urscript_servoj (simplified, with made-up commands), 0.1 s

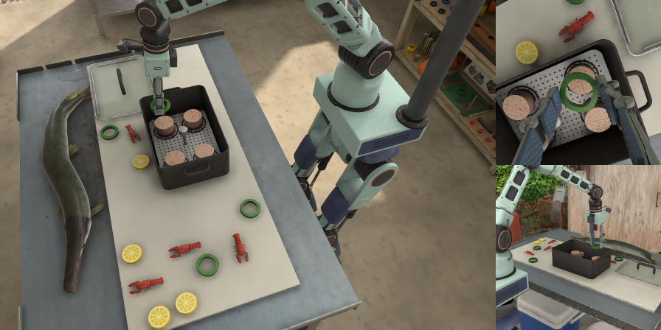R joints -14 36 -42 93 31 55 -30, 567 -149 158, 13 -2 -99, -15 -99 0, 51. Torso joints 428. Base. Camera 609 697 957, -21 -56 -81, -94 33 1
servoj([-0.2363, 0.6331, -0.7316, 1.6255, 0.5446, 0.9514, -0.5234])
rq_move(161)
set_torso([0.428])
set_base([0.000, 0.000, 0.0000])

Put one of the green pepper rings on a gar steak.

servoj([-0.2371, 0.6360, -0.7329, 1.6201, 0.5415, 0.9576, -0.5192])
rq_move(163)
set_base([0.000, 0.000, -0.0001])
